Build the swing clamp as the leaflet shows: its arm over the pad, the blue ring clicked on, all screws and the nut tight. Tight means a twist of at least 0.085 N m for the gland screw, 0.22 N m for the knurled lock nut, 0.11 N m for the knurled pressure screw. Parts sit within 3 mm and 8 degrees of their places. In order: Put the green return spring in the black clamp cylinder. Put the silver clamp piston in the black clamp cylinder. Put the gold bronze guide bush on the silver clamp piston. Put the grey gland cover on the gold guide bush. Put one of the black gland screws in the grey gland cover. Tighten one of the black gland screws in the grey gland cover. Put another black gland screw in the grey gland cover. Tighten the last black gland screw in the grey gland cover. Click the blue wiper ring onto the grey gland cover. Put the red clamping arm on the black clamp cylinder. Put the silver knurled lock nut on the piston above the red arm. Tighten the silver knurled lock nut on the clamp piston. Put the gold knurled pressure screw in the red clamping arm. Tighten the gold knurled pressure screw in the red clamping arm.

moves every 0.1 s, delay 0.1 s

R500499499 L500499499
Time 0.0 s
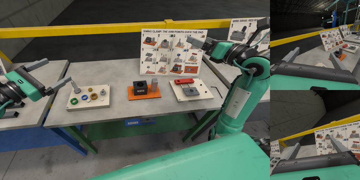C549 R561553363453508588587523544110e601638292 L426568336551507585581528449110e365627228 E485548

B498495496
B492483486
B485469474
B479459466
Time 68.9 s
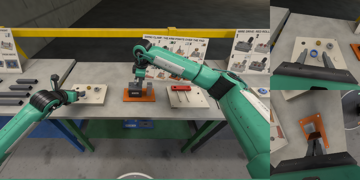C546 R507617370500600501483501402008e588580327 L418621362514559580599500483054e359621247 E500546

R501500499500500500500
hold
hold
R502500499500499500514
R502500499500499500505
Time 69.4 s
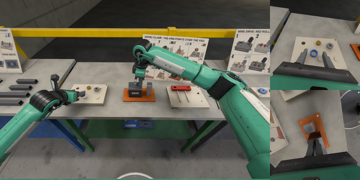C546 R507617370501600501482501402020e588580327 L418621362514559580599500483054e359621247 E500546

R501500499
R500498499500500500500
R500498499500488500500
R501499499500466500500
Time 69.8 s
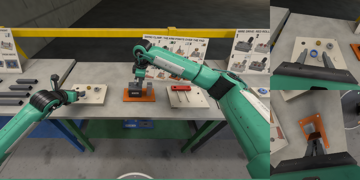C546 R507617370501600500489500401013e588579327 L418621362514559580599500483054e359621247 E500546

R501499499500450500500
R501499499500444500500
R501499499500443500500
R501499499501443500500
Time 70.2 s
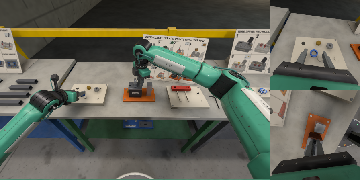C546 R507618370501600500553499415013e588577327 L418621362514559580599500483054e359621247 E500546

R501498499501443500500
R501499498500443500500
R501499499500443500500
R501499499500444500500
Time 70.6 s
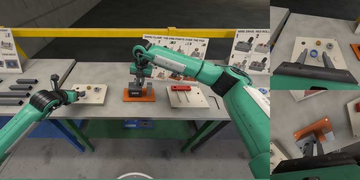C546 R507617370501600500600499492013e589573327 L418621362514559580599500483054e359621247 E500546

R501499499500444500500
R501499499500443501500
R501499499500444501500
R501499499500444500500
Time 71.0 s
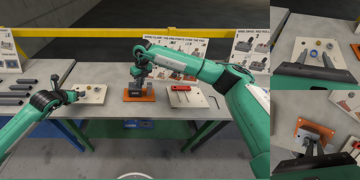C546 R507617370500600500574500567013e590571327 L418621362514559580599500483054e359621247 E500546

R500498499501443500500
R500498499501442500500
R501499499500443500500
R501500499500443500500
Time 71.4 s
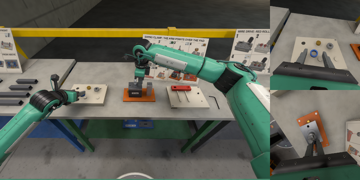C546 R507617370501600501511499599013e590569328 L418621362514559580599500483054e359621247 E500546

R501499499500443500500
R501499499500444500500
R501499499500443500500
R501499499500443500500
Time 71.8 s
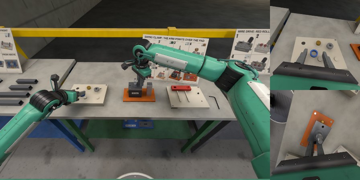C546 R507617370501600500427500568013e590567328 L418621362514559580599500483054e359621247 E500546

R501499499500443500500
R501499499500443500500
R501499499500444500500
R501499499501443500500
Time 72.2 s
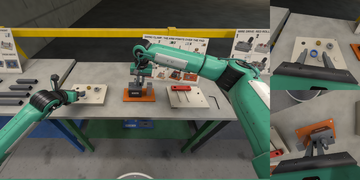C546 R507617370501600500400501493013e590566328 L418621362514559580599500483054e359621247 E500546

R501499499501443500500
R501499499500444500500
R500499499500455500500
R500499499500477500500
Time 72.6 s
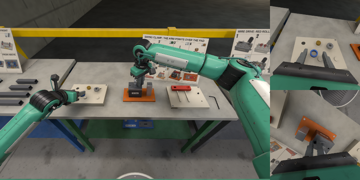C546 R507617370501600500429501430013e591565328 L418621362514559580599500483054e359621247 E500546

hold
hold
hold
R501499499500501500487
hold
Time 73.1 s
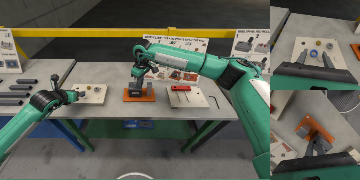C546 R507617370501600500438501422013e590565328 L418621362514559580599500483054e359621247 E500546

hold
hold
R501499498500512500500
R501499498500534500500
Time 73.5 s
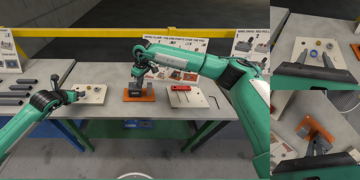C546 R507617370501600500436501423009e590565328 L418621362514559579599500483054e359621247 E500546

R501499498500550500500
R500499498500556501500
R500499498500557501500
R500499498500557500500
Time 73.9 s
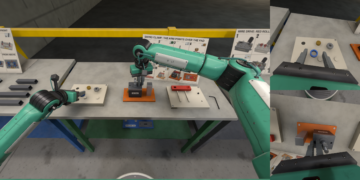C546 R507617370501600501400501494009e590566328 L418621362514559579599500483054e359621247 E500546

R500499498499557501500
R500499498500557501500
R500499498500558501500
R500499498500557501500
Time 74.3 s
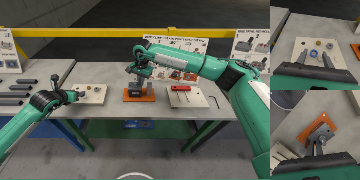C546 R507617370501600501427500569009e590567328 L418622362514559579599500483054e359621247 E500546

R500499498500557501500
R500499498500557501500
R500499498500557501500
R500499498500557501500
